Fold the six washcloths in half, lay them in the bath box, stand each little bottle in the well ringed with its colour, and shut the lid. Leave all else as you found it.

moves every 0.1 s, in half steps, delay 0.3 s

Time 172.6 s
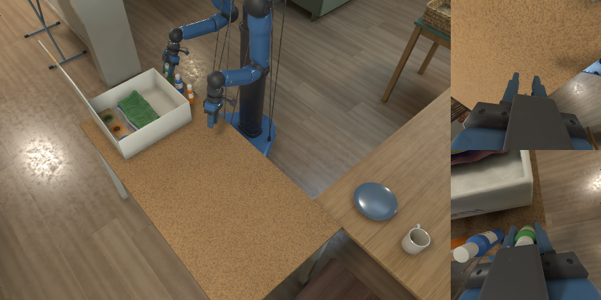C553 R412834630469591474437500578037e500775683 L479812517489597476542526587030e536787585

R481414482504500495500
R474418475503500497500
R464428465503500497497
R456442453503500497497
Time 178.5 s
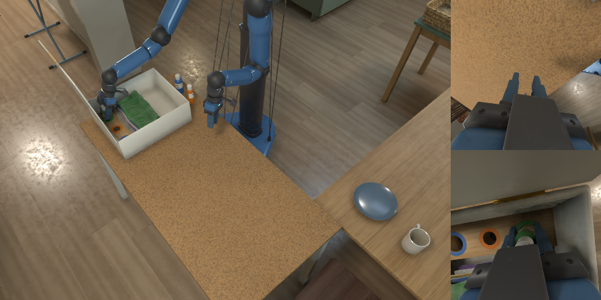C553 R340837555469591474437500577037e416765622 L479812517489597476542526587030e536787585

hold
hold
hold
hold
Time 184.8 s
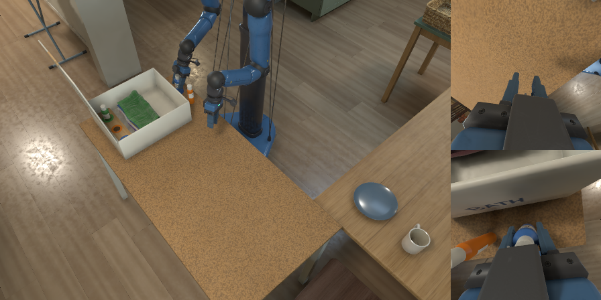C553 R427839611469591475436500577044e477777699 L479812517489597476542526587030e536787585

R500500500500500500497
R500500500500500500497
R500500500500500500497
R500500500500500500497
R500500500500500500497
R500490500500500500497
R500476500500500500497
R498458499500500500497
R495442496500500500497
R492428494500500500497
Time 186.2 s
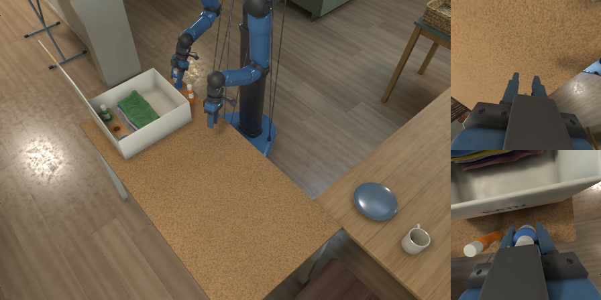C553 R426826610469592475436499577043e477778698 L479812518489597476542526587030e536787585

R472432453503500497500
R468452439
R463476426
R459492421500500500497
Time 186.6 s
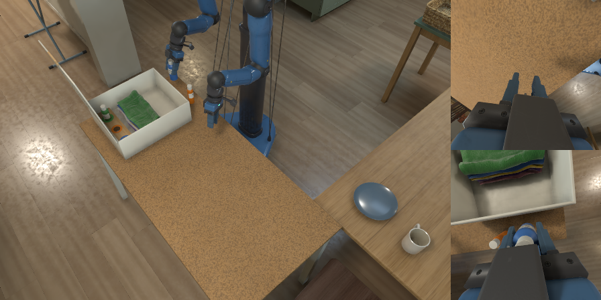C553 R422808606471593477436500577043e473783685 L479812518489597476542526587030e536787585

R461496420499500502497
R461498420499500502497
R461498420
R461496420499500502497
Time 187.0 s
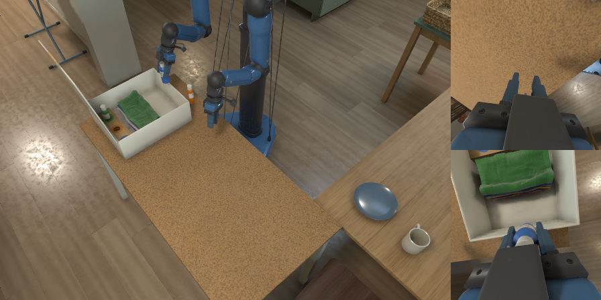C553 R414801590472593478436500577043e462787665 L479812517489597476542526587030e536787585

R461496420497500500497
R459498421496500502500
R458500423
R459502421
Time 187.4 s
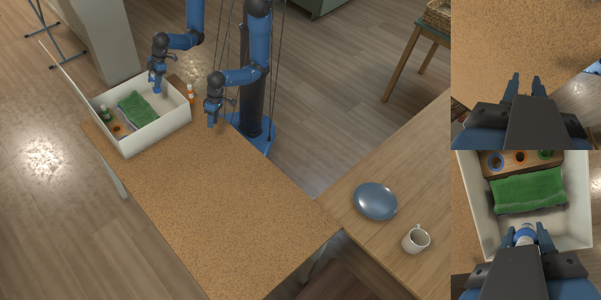C553 R405801572471593477436499577043e454786647 L479812517489597476542526587030e536787585

R459506421499500502500
R459510421497500503500
R458512423
R457512424497500503500
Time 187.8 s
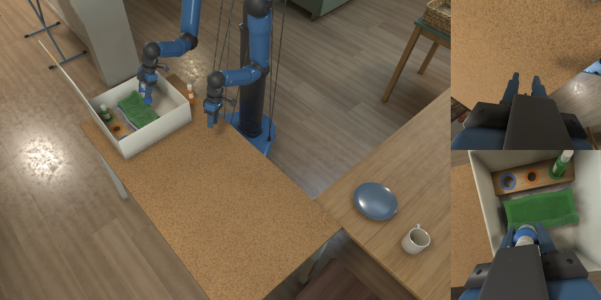C553 R396801555471593476436500577043e446781633 L479812517489597476542526587030e536787585

R457516424
R454520427
R449526433
R446534443
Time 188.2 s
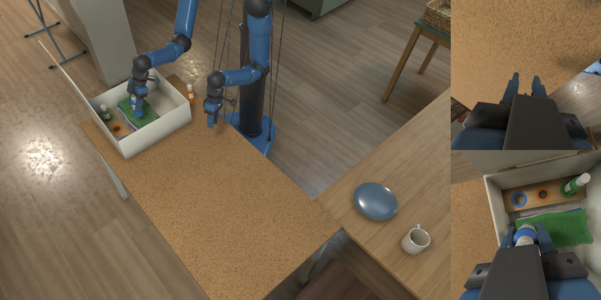C553 R386804537469592476437499577043e439774619 L479812517489597476542526587030e536787585

R445546453
R456556468
R479562488
R496558499
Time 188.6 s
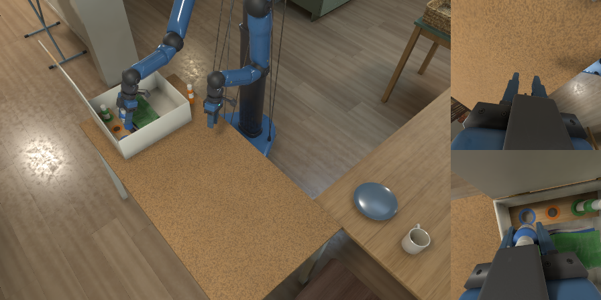C553 R375810522469592475437499577043e431763607 L479812517489597476542526587030e536787585

R500548503499500502500
R500530503
R502512501
hold
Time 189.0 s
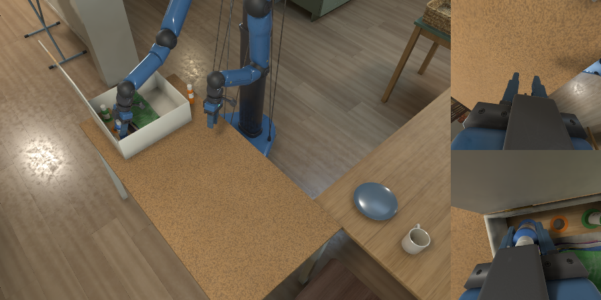C553 R369823518469592475437500577043e427755601 L479812517489597476542526587030e536787585

hold
hold
R502500504
R500502506
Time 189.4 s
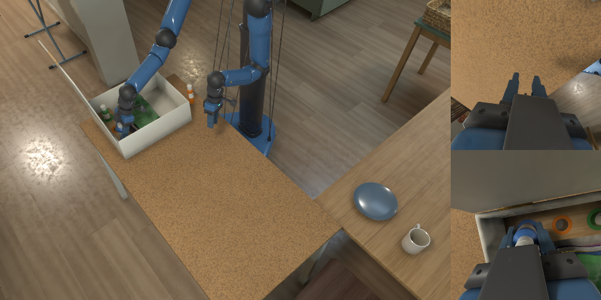C553 R369827518468591475437499577043e426754600 L479812517489597476542526587030e536787585

R499508504
R500510503
R502514501
R500516500
R500518500
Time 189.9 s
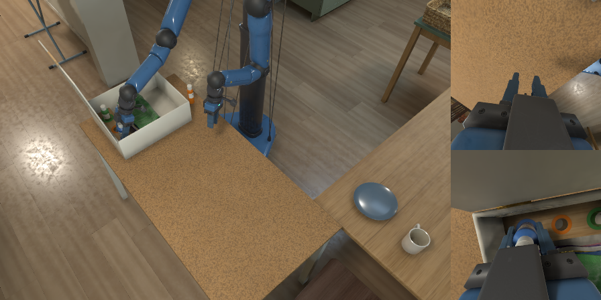C553 R370828518468591475437499577043e426755601 L479812517489597476542526587030e536787585

R500520500
R500520500
R500516500
R502514501
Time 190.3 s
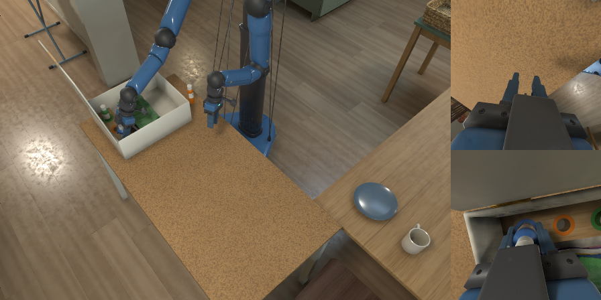C553 R369832518468591475437499577043e425753599 L479812517489597476542526587030e536787585

R502508501
R502502501500500500497
R502502501
hold
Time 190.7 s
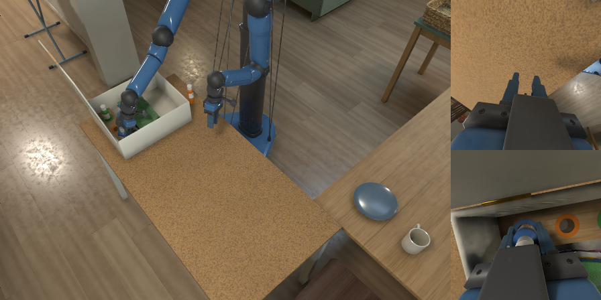C553 R370837519468591475437500577043e424748596 L479812517489597476542526587030e536787585

hold
hold
hold
R502504501500500500517
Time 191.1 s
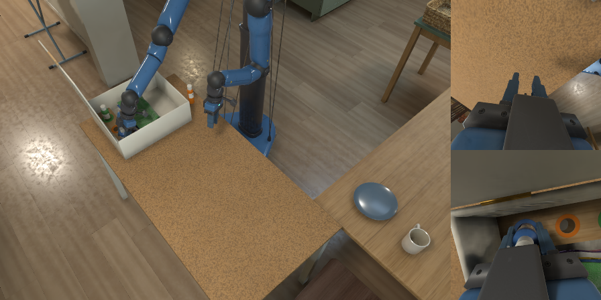C553 R370837519468591475437499577043e423747596 L479812518489597476542526587030e536787585

hold
hold
hold
hold
hold
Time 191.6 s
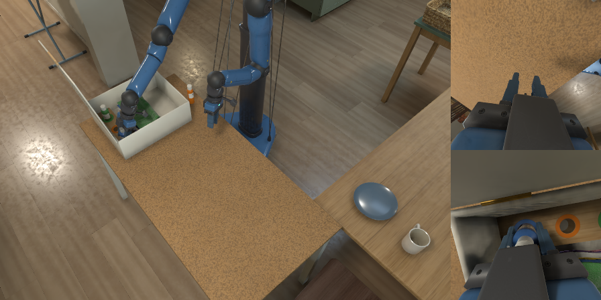C553 R369837518468591475437499577043e423747595 L479812518489597476542526587030e536787585

hold
R500498500
hold
hold
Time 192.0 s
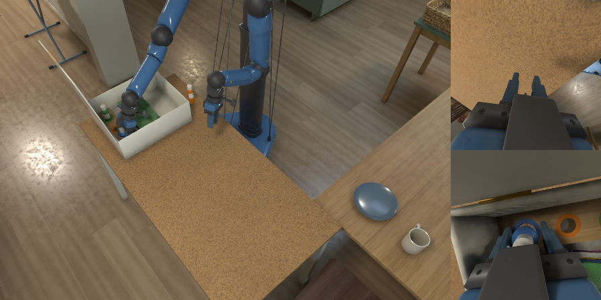C553 R370837519468591475437499577060e423747595 L479812517489597476542526587030e536787585

R500492500
R503476503
R509460508
R514444512
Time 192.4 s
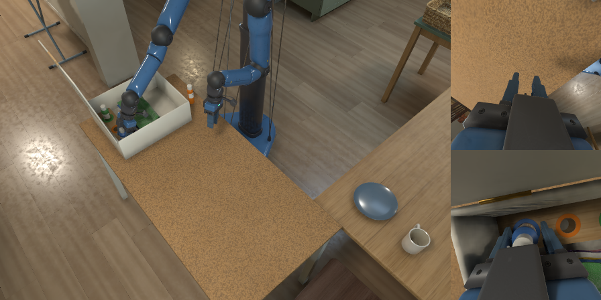C553 R370837519468591475437499577060e423747595 L479812517489597476542526587030e536787585

R521434518
R529426525
R537428534
R545438543
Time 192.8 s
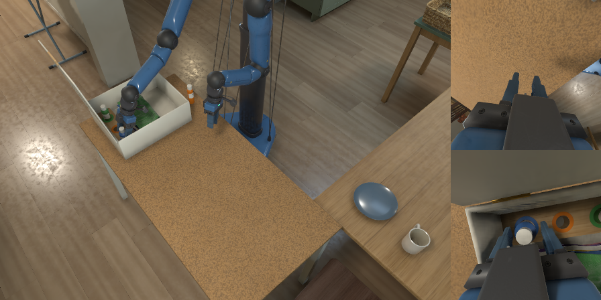C553 R371829520468591475437500577060e428758603 L479812517489597476542526587030e536787585

R553454552501500498500
R557470559
R562482563501500498500
R563488564503500497500
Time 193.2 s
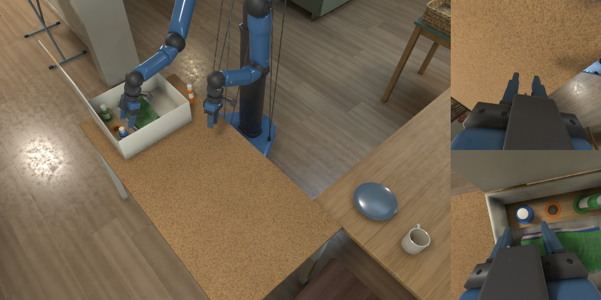C553 R379814527468591474436500577060e435769613 L479812517489597476542526587030e536787585

R564490567
R562494566
R562496566503502497500
R565498566
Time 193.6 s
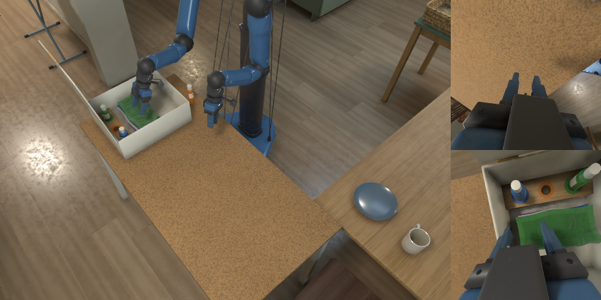C553 R391809539469592475436500577060e443778625 L479812517489597476542526587030e536787585

R565500566
R565502566501500498500
R563504564
R562506566
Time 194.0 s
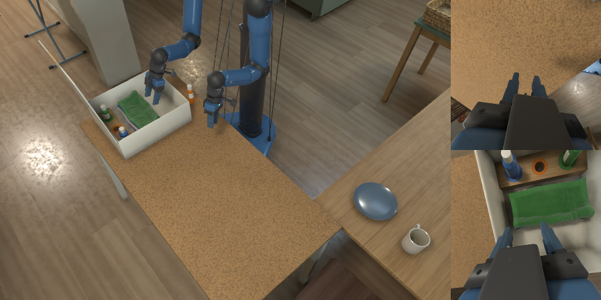C553 R407807556471593476437500577060e451784638 L479812517489597476542526587030e536787585

R563506564503500500500
R565506563503500497500
R566510561501500498500
R566518558
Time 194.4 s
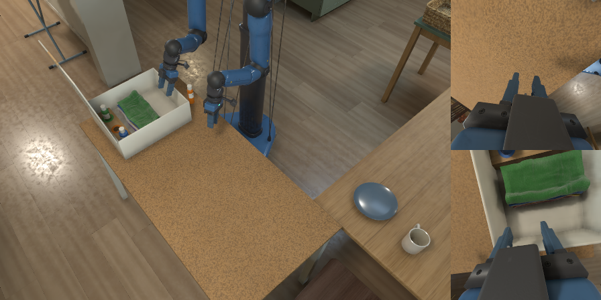C553 R421807570471593476437500577060e458787654 L479812517489597476542526587030e536787585

R563530553499500502500
R558544549497500503500
R544562535497500503500
R520578517497500503500
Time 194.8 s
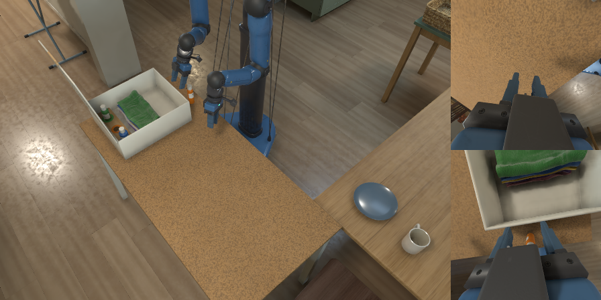C553 R434809582471593477437500577060e462787670 L479812517489597476542526587030e536787585

R505582504
R500576500
R500562497
R497546497
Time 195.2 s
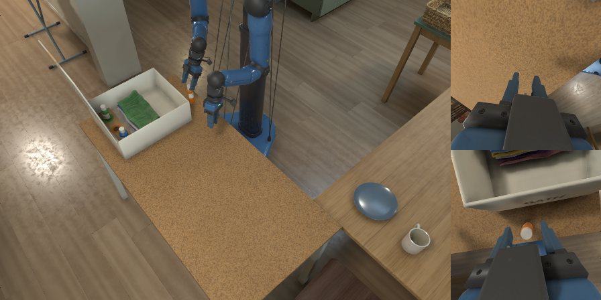C553 R445823592469592475437499577060e459784684 L479812518489597476542526587030e536787585

R498528499
R500512500497500500500
hold
hold
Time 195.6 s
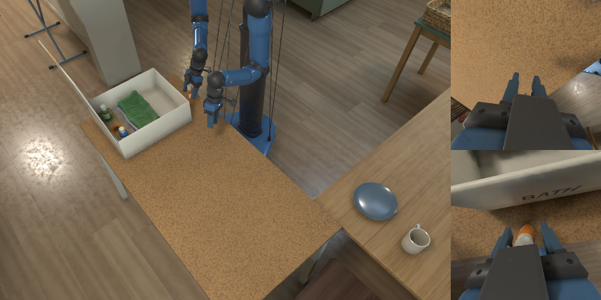C553 R445837591469592475437499577060e460784686 L479812517489597476542526587030e536787585

hold
R500498500500500500497
R500498500500500500497
hold
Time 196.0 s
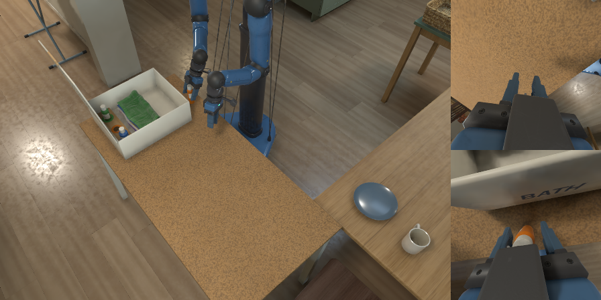C553 R445839591468591474437500577060e459784686 L479812518489597476542526587030e536787585

R500500500500500500497
hold
R500500500500500500497
hold
R500500500500500500497
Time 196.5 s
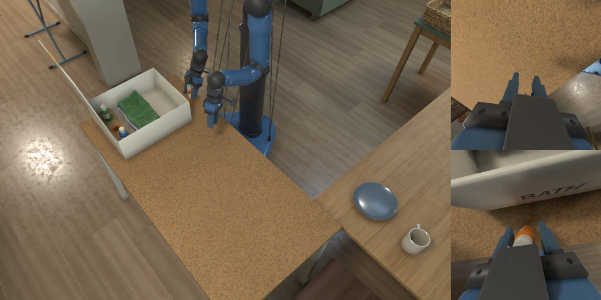C553 R445839591468591474437500577054e460784686 L479812518489597476542526587030e536787585

hold
R500498500500500500497
hold
R500500500500500500497
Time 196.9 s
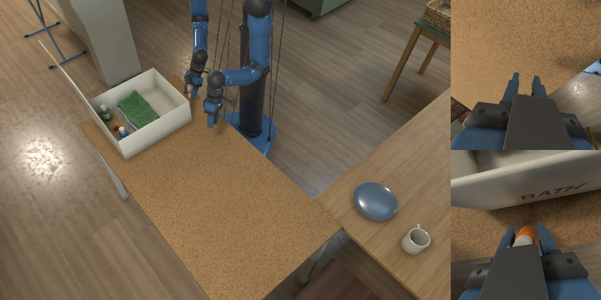C553 R445839591468591474437500577048e460784686 L479812517489597476542526587030e536787585

hold
R500500500500500500497
hold
R500500500500500500497
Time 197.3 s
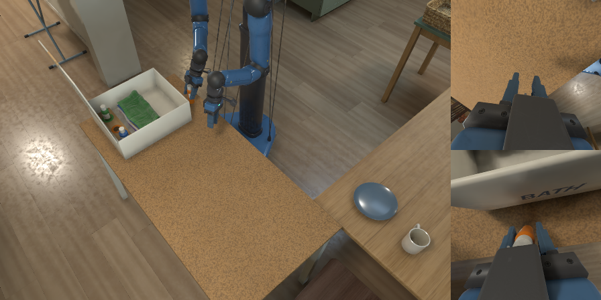C553 R445839591468591474437500577042e460784686 L479812517489597476542526587030e536787585

hold
R500500500500500500497
hold
R500498500500500500497
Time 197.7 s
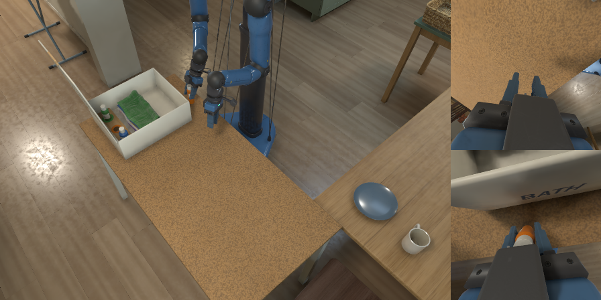C553 R445839591469591474437500577036e460784686 L479812517489597476542526587030e536787585

hold
R500500500500500500497
R500500500500500500497
R500498500500500500497
R500498500500500500497
R500500500500500500497
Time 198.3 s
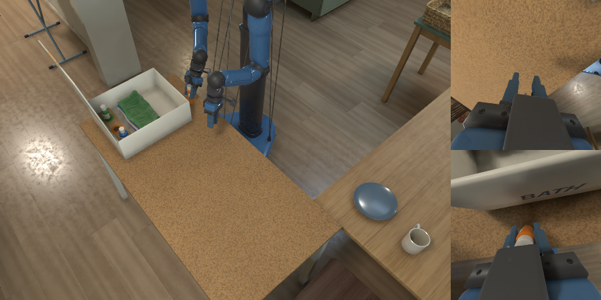C553 R444839591469591474437500577033e460784686 L479812517489597476542526587030e536787585

R500500500500500500497
R500490500500500500497
R500474500500500500497
R498458499500500500497
R495442496500500500497
R492428494501500498497
R488416490503500497497
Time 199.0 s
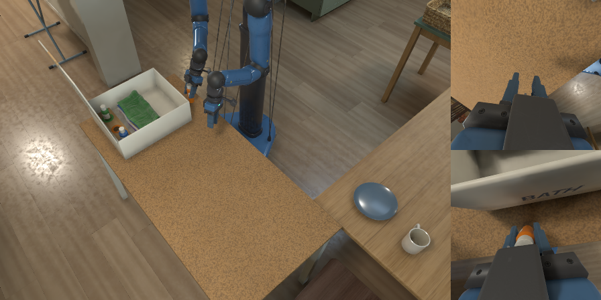C553 R444836591469591474437500577033e460784686 L479812517489597476542526587030e536787585

R483412486505500497497
R476414482505500497497
R464422475503500497497
R451436469501500498497
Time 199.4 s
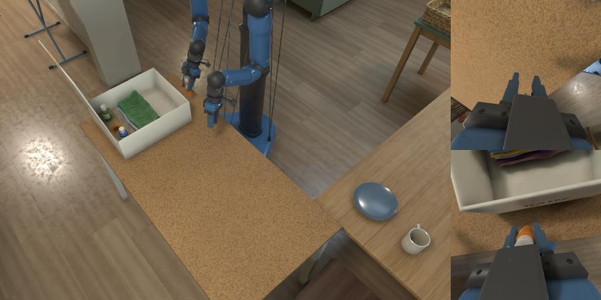C553 R443821590470592475437500577033e461785682 L479812518489597476542526587030e536787585

R436456464501500498497
R426480461500500500500
R420494456
R418496454
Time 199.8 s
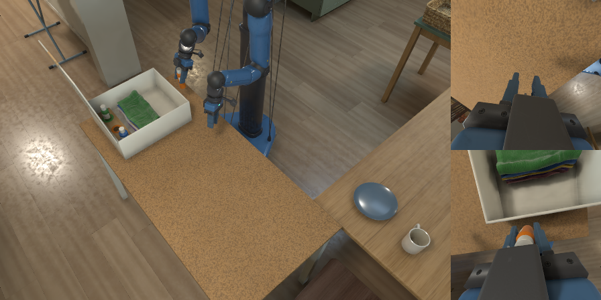C553 R435804584472593477436500577033e462787668 L479812517489597476542526587030e536787585

R418498454500500503500
R419498453
R421498454497500503500
R420500456
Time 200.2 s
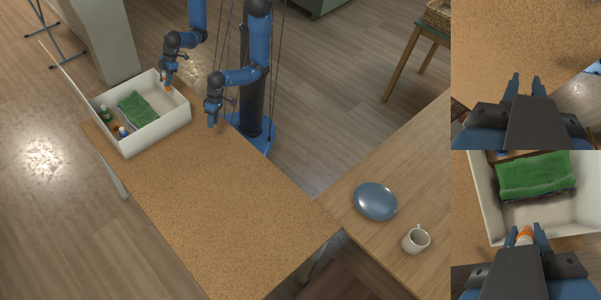C553 R417801575473593477436500577033e458787653 L479812517489597476542526587030e536787585

R420502456
R418504454497500503500
R420510456
R421512454497500503500
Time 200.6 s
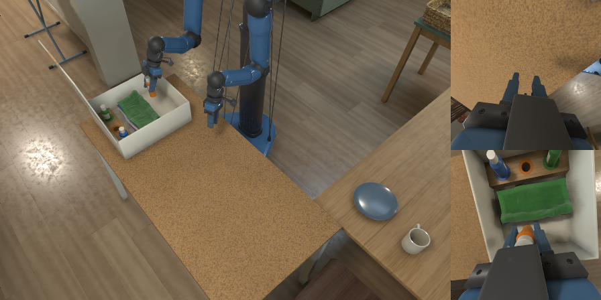C553 R399801565471593477436500577033e450784641 L479812517489597476542526587030e536787585

R421514454
R422518452497502503500
R426522451
R429528448
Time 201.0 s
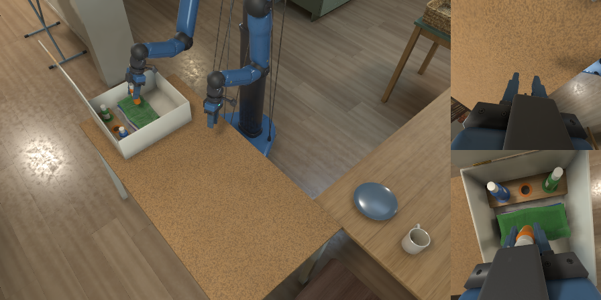C553 R381803555470592476436500577033e440779631 L479812517489597476542526587030e536787585

R435536447499498502500
R442548451
R460558464499500502500
R484566481
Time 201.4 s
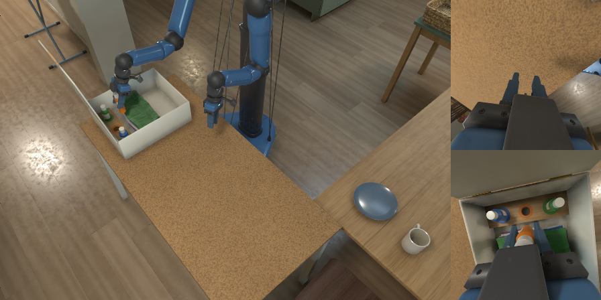C553 R364808544469592475437500578033e430772621 L479812517489597476542526587030e536787585

R500562494
R503550500
R504532501
hold
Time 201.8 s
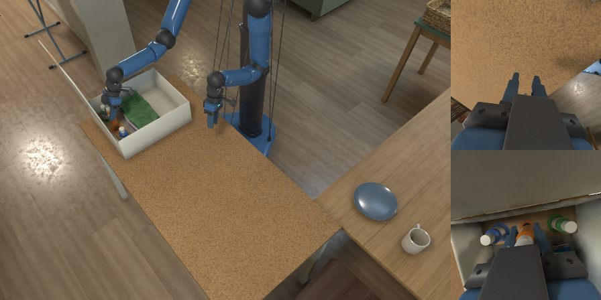C553 R354820537469592475437499577033e423764614 L479812517489597476542526587030e536787585

R503502500500500500497
R501500498500500500497
R501500498500500500497
R503500500500500500497
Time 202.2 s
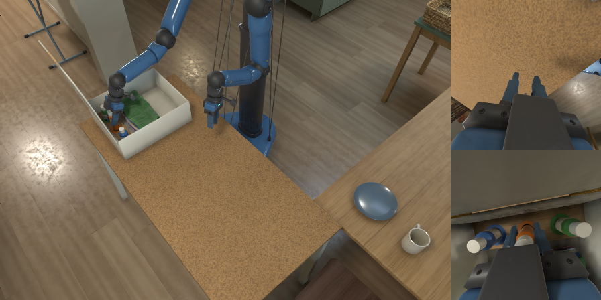C553 R355827537468591475437500577033e423764614 L479812518489597476542526587030e536787585

R502500501500500500497
R502498501500500500497
R500498500500500500497
R500500500500500500497
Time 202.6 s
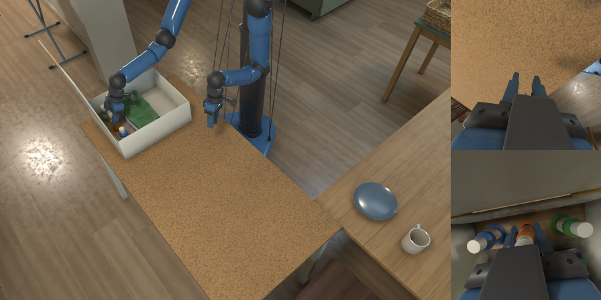C553 R355827536468591475437500577033e423764614 L479812517489597476542526587030e536787585

R500498500500500500497
R500498500500500500497
R500498500500500500497
R500500500500500500497
R500502500500500500497
R499504502500500500497
R499506502500500500497
R500510500500500500497
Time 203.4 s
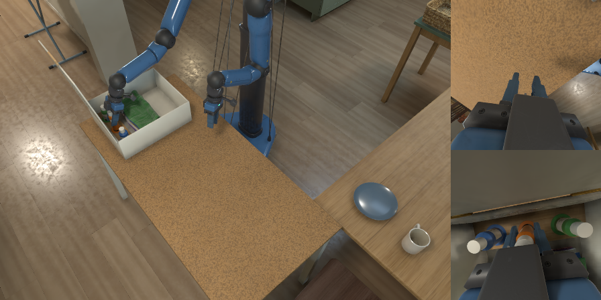C553 R355827536468591475437500577033e423764613 L479812517489597476542526587030e536787585

R500514500500500500497
R500516500
R500516500
R500518500
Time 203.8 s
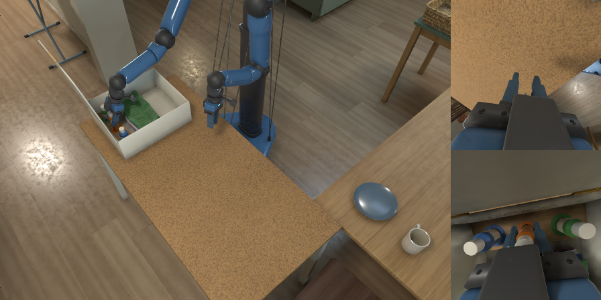C553 R354829537469592475437500577033e422763613 L479812517489597476542526587030e536787585

R502520501
R502518501499500502497
R500514500500500500497
R500510500
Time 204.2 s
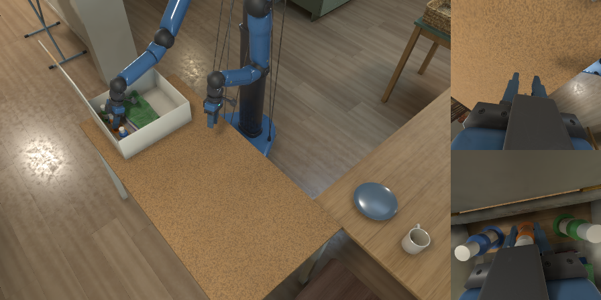C553 R354833536469592475437500577033e422762612 L479812517489597476542526587030e536787585

R500502500500500500497
R500500500500500500497
hold
R502500501500500500497
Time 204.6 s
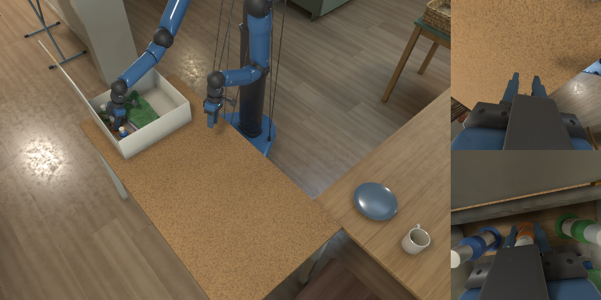C553 R354837536469592475437500577033e421761611 L479812517489597476542526587030e536787585

R502500501500500500497
R500500500500500500521
hold
hold
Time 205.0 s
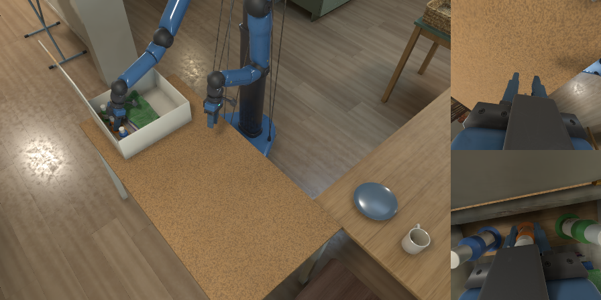C553 R354837536468591475437499577033e421761611 L479812517489597476542526587030e536787585

hold
hold
hold
hold
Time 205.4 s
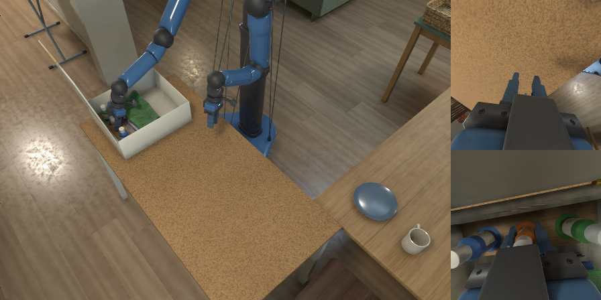C553 R354837536468592475437499577046e421761611 L479812517489597476542526587030e536787585

hold
R500498500
R500492500e502496501 L500494500e500494500
R500480500e502482501 L500480500e500480500
R500466500e502468501 L500464500e500466500
R502454501e502464504 L502454501e498460499
